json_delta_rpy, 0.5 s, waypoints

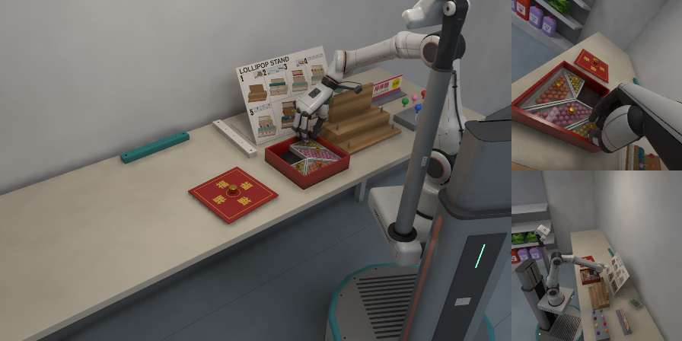R 399 361 64, -2 3 -100, -39 92 3, 15, tips 21 49 176, 34 85 178, 8 84 177, -14 60 81, -31 59 73. Base. Camera -1148 765 1045, 80 -10 -58, -12 -99 1

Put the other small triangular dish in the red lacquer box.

{"arm": {"position": {"x": 4.2, "y": -2.4, "z": 75.8}, "rotation": {"roll": -0.5, "pitch": 0.1, "yaw": -9.1}, "grip": 0.34, "thumb": {"thumb_x": 0.0, "thumb_y": -16.1, "thumb_z": 0.4}, "index": {"index_x": 0.0, "index_y": 12.4, "index_z": -0.2}, "middle": {"middle_x": 0.0, "middle_y": 13.7, "middle_z": 0.2}, "ring": {"ring_x": 0.1, "ring_y": -2.5, "ring_z": 11.7}, "little": {"little_x": 0.2, "little_y": -2.7, "little_z": 8.7}}, "base": {"forward": 0.1, "left": 0.0, "turn_left": 0.0}}
